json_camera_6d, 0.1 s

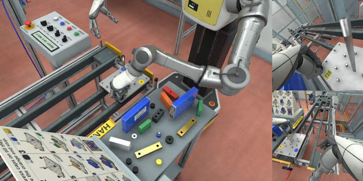R -146 -315 1081, 49 68 54, -74 66 -15, 104, tips 9 -10 133, 25 112 135, 7 113 135, -11 113 131. L -68 20 960, 1 63 78, 91 -33 26, 12, tips 16 -37 134, 26 -63 136, 6 -65 135, -11 -47 60. Base. Camera 815, 0 -63 -78
{"right": {"position": [-0.146, -0.315, 1.081], "rotation": [0.457, 0.324, -0.828, -0.740, 0.655, -0.152], "gripper": 0.104, "thumb": [0.009, -0.010, 0.133], "index": [0.025, 0.112, 0.135], "middle": [0.007, 0.113, 0.135], "ring": [-0.011, 0.113, 0.131]}, "left": {"position": [-0.068, 0.020, 0.960], "rotation": [-0.425, -0.702, 0.571, 0.905, -0.334, 0.264], "gripper": 0.012, "thumb": [0.016, -0.037, 0.134], "index": [0.026, -0.063, 0.136], "middle": [0.006, -0.065, 0.135], "ring": [-0.011, -0.047, 0.060]}, "base": [0.000, 0.000, 0.000]}

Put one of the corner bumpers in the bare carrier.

{"right": {"position": [-0.146, -0.315, 1.081], "rotation": [0.457, 0.325, -0.828, -0.740, 0.655, -0.152], "gripper": 0.104, "thumb": [0.009, -0.010, 0.133], "index": [0.025, 0.112, 0.135], "middle": [0.007, 0.113, 0.135], "ring": [-0.011, 0.113, 0.131]}, "left": {"position": [-0.069, 0.023, 0.964], "rotation": [-0.425, -0.703, 0.571, 0.905, -0.333, 0.264], "gripper": 0.000, "thumb": [0.018, -0.056, 0.127], "index": [0.023, -0.052, 0.132], "middle": [0.006, -0.056, 0.131], "ring": [-0.011, -0.047, 0.060]}, "base": [0.000, 0.000, 0.000]}
